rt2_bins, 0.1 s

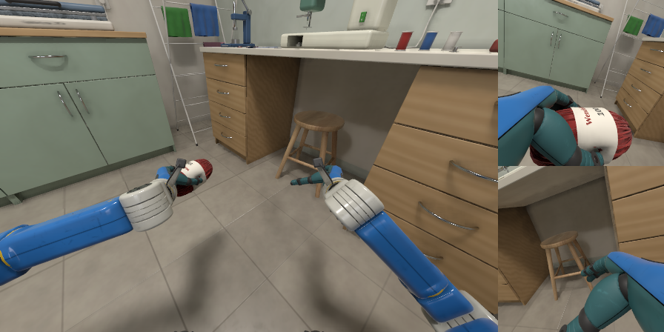R 567 -183 487, 71 46 -54, 55 -84 1, 96, tips 15 -12 123, 21 106 124, 4 106 125. L 569 180 484, 71 -46 -53, -54 -84 0, 55, tips 15 -10 124, 22 -81 125, 4 -80 126. Base. Head 0 34. Camera 141 -1 818, 82 0 -57, 0 -100 0

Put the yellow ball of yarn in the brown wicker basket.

0 128 128 128 128 128 128 0 128 128 128 128 128 128 128 128 128 128 128 128 128 128 128 147 128 128 128 128 128 128 128 128 128 107 128 121 128 128
